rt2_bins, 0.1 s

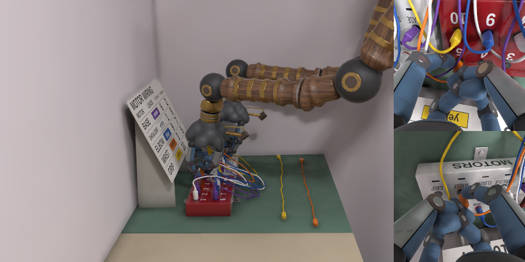R 673 -270 66, 18 18 -97, 68 69 26, 0, tips 0 19 148, 17 1 180, 0 -24 110, -11 1 177. L 727 -63 69, 19 -18 -96, -68 68 -26, 0, tips 0 -13 154, 20 -3 178, 0 26 113, -19 -1 178. Base. Camera 522 1474 600, 14 -96 -25, -99 -12 -6

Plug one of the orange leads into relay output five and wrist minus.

0 128 128 128 128 128 128 255 128 128 128 128 128 128 128 128 128 128 128 128 128 128 128 128 128 128 254 128 127 127 128 128 128 128 128 128 128 128 128 128 128 128
